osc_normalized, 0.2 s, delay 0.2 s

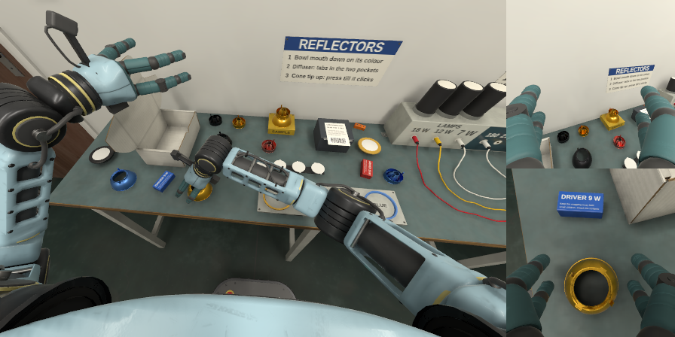R 423 221 841, 14 49 -86, 96 -28 0, 94, tips 19 -55 131, 19 55 131, -19 55 131, -19 -55 131. L 493 221 1187, 89 -44 -7, -44 -90 4, 112, tips 19 66 131, 19 -66 131, -19 -66 131, -19 66 131. Base. Camera 125 7 1362, 58 4 -82, 7 -100 0

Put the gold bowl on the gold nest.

[-0.001, 0.000, -0.020, -0.005, 0.003, 0.003, -0.68, 0.000, 0.000, 0.000, 0.000, 0.000, 0.000, 0.000, 0.000, 0.000, 0.000, 0.000, 0.000, 0.000, 0.000, 0.000, 0.000, 0.000, 0.000, -1.00, 0.000, 0.000, 0.000, 0.000, 0.000, 0.000, 0.000, 0.000, 0.000, 0.000, 0.000, 0.000, 0.000, 0.000, 0.000]
